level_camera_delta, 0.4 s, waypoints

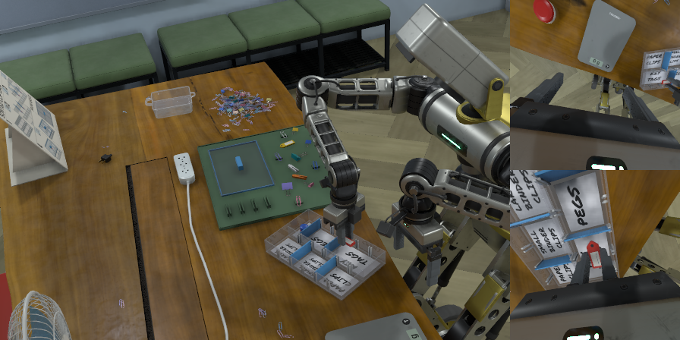R 118 1178 1332, 0 100 0, 74 0 68, 20. L 227 957 995, 0 100 0, -37 0 93, 110. Base. Camera 1238, -6 57 82, 99 10 0

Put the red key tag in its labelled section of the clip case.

R500538500500499501480 L500500500 B500500500
